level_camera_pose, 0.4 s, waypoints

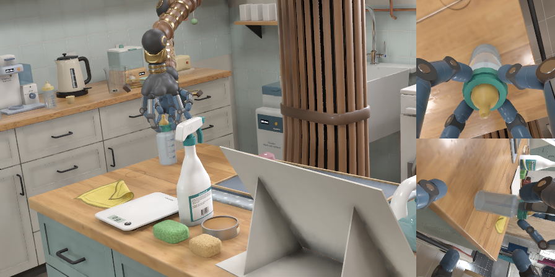R -169 525 2241, 10 42 -90, -67 -64 -37, 124, tips 0 -75 179, 68 0 179, 0 69 179, -69 0 179. L -194 496 2053, 0 100 0, -89 0 45, 52, tips 0 35 178, 36 -1 178, -1 -37 178, -36 0 178. Camera 632, -2 26 96, 100 9 0
R458631810510542410433436463124t500500500i500500500m500500500r500500500 L452624763500600500411500545052t500500500i500500500m500500500r500500500

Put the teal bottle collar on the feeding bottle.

R458631810510542410433436463107t500508500i492500500m500492500r508500500 L452626763500600500467500595037t500477489i465500481m502536481r535499481
